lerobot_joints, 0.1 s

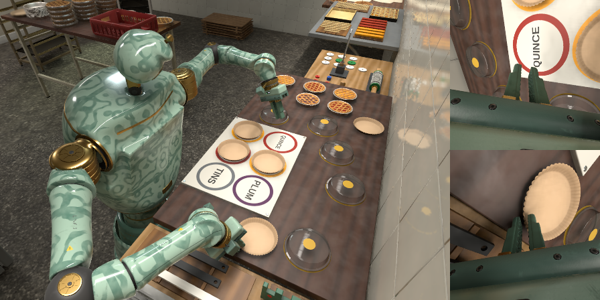R joints 93 50 -94 118 -123 62 -96, 499 -113 19, 26 44 -86, 42 75 51, 11. L joints 109 103 -90 125 -111 79 -110, 423 435 124, 47 -17 -87, -82 30 -50, 13. Torso joints 246. Base. Camera 666 -533 790, -34 67 -66, 89 46 0
{"right_j1.pos": 93.1, "right_j2.pos": 49.5, "right_j3.pos": -94.2, "right_j4.pos": 117.5, "right_j5.pos": -122.6, "right_j6.pos": 61.8, "right_j7.pos": -96.3, "right_grip.pos": 10, "left_j1.pos": 109.2, "left_j2.pos": 103.3, "left_j3.pos": -90.0, "left_j4.pos": 125.4, "left_j5.pos": -111.0, "left_j6.pos": 79.4, "left_j7.pos": -110.0, "left_grip.pos": 12, "t1.pos": 246.3, "forward.pos": 0.0, "left.pos": 0.0, "turn_left.pos": 0.0}

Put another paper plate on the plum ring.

{"right_j1.pos": 93.0, "right_j2.pos": 49.4, "right_j3.pos": -94.3, "right_j4.pos": 117.5, "right_j5.pos": -122.8, "right_j6.pos": 61.7, "right_j7.pos": -96.1, "right_grip.pos": 8, "left_j1.pos": 109.2, "left_j2.pos": 103.3, "left_j3.pos": -89.9, "left_j4.pos": 125.4, "left_j5.pos": -111.0, "left_j6.pos": 79.5, "left_j7.pos": -110.0, "left_grip.pos": 12, "t1.pos": 246.2, "forward.pos": 0.2, "left.pos": -0.1, "turn_left.pos": 0.0}
